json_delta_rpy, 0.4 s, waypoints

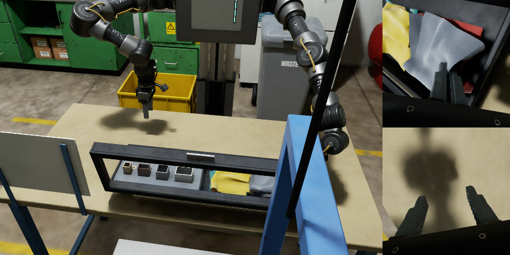R 374 -264 99, 5 -1 -100, 100 -2 5, 59. L 667 303 72, -2 -58 -82, 1 82 -58, 2. Base. Camera 1513 84 884, -80 -11 -60, -14 99 0

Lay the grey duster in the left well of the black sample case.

{"right": {"position": {"x": 0.9, "y": 0.3, "z": -0.1}, "rotation": {"roll": 0.0, "pitch": -0.8, "yaw": -0.1}}, "left": {"position": {"x": -0.3, "y": 2.0, "z": -12.0}, "rotation": {"roll": -0.2, "pitch": -0.1, "yaw": 0.0}, "grip": 0.00}, "base": {"forward": 0.3, "left": 0.0, "turn_left": 0.0}}
